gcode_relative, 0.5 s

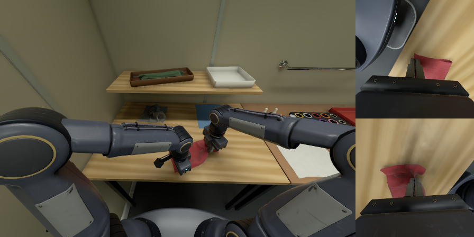R 390 -163 39, 0 1 -100, -91 -43 0, 2. L 303 -8 14, 1 0 -100, 90 43 1, 2. Base. Head 0 42. Camera 55 -1 549, 74 0 -67, 0 -100 0

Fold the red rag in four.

T1 G91 G1 X0.4 Y-0.7 Z-19.5 A0.0 B0.0 C0.0 S3.1
T2 G91 G1 X0.0 Y0.0 Z0.0 A0.0 B0.0 C0.0 S4.5
